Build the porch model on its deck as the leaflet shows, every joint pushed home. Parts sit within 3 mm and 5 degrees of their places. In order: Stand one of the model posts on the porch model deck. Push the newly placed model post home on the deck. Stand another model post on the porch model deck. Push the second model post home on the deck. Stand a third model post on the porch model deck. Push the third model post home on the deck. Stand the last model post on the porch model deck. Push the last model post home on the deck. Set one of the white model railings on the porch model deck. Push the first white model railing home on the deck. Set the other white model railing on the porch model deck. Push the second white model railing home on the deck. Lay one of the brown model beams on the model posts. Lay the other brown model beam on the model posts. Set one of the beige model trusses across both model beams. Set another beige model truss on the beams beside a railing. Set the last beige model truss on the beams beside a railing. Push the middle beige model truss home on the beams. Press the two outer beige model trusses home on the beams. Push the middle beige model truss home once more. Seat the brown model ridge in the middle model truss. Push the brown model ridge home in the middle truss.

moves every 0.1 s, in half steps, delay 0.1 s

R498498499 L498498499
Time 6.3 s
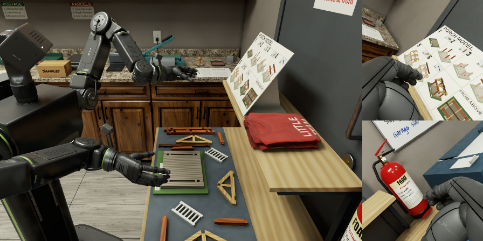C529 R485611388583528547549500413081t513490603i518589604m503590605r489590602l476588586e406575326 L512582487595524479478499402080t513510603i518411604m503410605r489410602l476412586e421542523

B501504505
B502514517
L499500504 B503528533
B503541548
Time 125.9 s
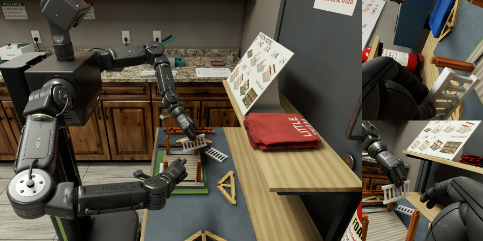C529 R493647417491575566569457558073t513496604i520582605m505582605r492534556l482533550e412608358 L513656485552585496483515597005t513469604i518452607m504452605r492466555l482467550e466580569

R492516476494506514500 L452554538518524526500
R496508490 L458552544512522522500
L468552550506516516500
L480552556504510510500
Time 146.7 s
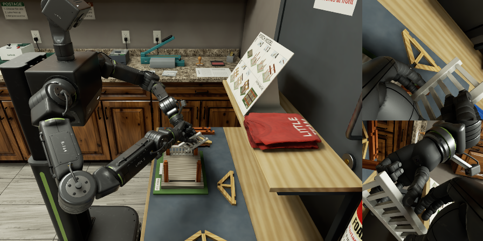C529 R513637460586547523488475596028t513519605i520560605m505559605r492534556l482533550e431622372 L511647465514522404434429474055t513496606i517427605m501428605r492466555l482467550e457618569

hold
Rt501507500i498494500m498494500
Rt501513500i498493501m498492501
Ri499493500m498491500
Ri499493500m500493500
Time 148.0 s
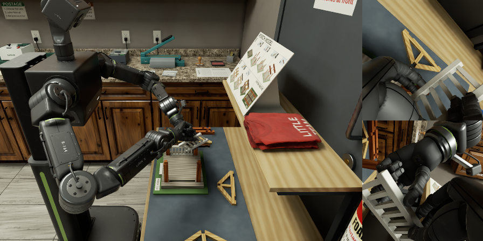C529 R514637461585547523488475596005t513529605i518547606m503546605r492534556l482533550e432623372 L511647465514522404434429474055t513496606i517427605m501428605r492466555l482467550e457618569

hold
Lt500493500i500501500m500504499
Lt500501500i500501500m500501500
Li500499500m500499500
Lt500501500i500498500m500498500
Lt500501500i500497500m500498500
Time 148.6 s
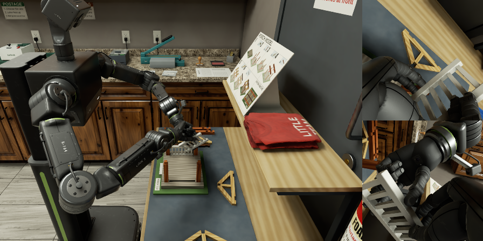C529 R513637461586547523488475596005t513530605i519547606m504547605r492534556l482533550e432623372 L511647465514522404434429474058t513498605i517426605m501427605r492466555l482467550e457618569

Lt500502500i500497500m500497500
Lt500504500i500494500m500494500
Lt499504500i501494500m502492500
Lt499503499i502495500m503494500
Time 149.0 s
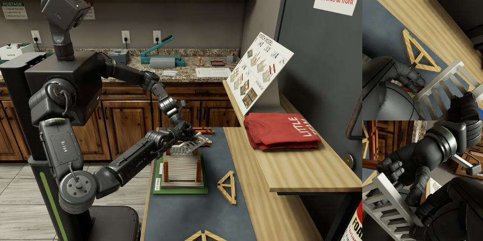C529 R514637461586547523488475596005t512530605i519547606m504548605r492534556l482533550e432623372 L511647465514522404434429474066t513501605i518421605m501422605r492466555l482467550e457618569

Li502498500m503497500
Lm502499500
hold
L496496508t500501500m501500500
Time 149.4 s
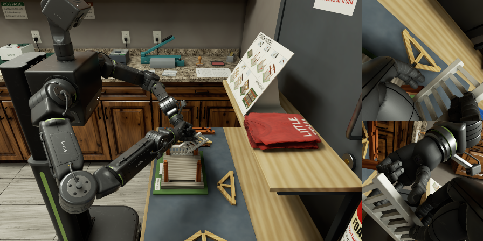C529 R514637461586547523488475596005t512530605i519547606m504548605r492534556l482533550e432623372 L511647465514522404434429474072t513503605i520418605m504418605r492466555l482467550e457618569

L494494524e484510516
R498496502498500504500 L492490538502502496500e478508528
R496490504496500512500 L490490546504508490500
R494494508492500522500 L490488548508514482500
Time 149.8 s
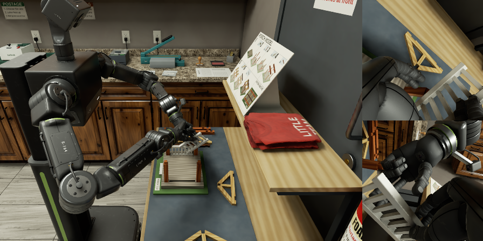C529 R513636461584549522489476596005t512530605i519547606m504548605r492534556l482533550e432622372 L510646470513523404432431474073t512504605i520418605m505418605r492466555l482467550e454619573

R494504514486500532500 L490492546510520476500
R492526518482500540500 L490494544512524472500
R490546518480500544500 L490494544514526468500
R486568516480502546500 L488496550514528468500
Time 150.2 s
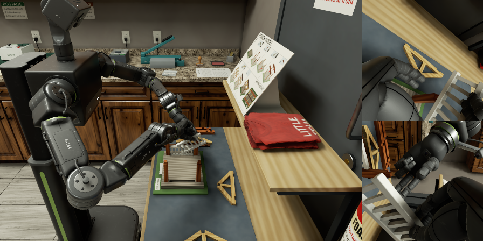C529 R512641463572567517493483598005t512530605i519547606m504548605r492534556l482533550e438620375 L508645478505528404420444479073t512504605i520418605m505418605r492466555l482467550e450615580

R484586512480502546500 L484496558514528466500
R486600502482502546500 L482496568514528466500
R486608490482500544500 L478496574514530466500
R490608476484500540500 L478496582514530466500e470430554
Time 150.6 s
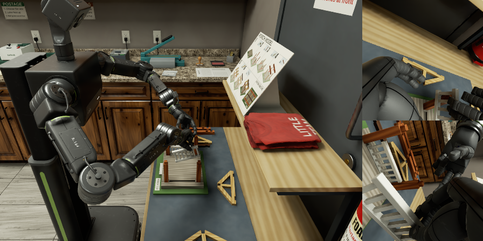C529 R510655464554584509497492600005t512530605i519547606m504548605r492534556l482533550e442622379 L506645487497535407409461488073t512504605i520418605m505418605r492466555l482467550e447610587

R492602466484500536500 L476496586514530466500e472416550
R494584462488500528500 L476496588514528466500e476400544
R494558464 L474496590514528466500
R496534474 L474498594516528466500
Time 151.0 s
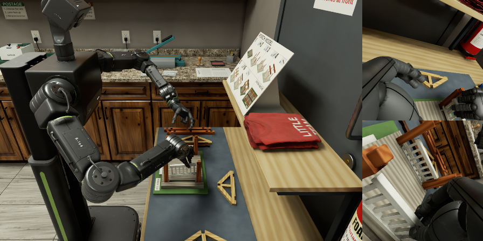C529 R508673457535594501498500600005t512530605i519547606m504548605r492534556l482533550e443624382 L502645504489546412402483504073t512504605i520418605m505418605r492466555l482467550e440593597

L474498596516528466500
R498504494 L474498596516528466500
L472500594516530466500e470446516
L472502590516530466500e462472520
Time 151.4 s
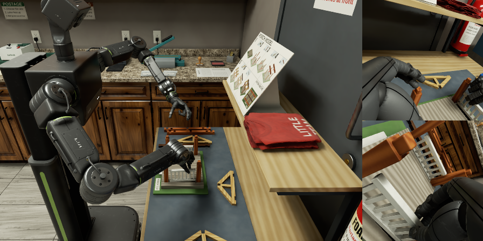C529 R508675455535594501498500600005t512530605i519547606m504548605r492534556l482533550e442624381 L497645521486556419402503519073t512504605i520418605m505418605r492466555l482467550e436579601

L474504584516530468500e458494522
L476506578516530468500e460506520
L478506572516530468500e460518520
L478508564516530468500e462522518
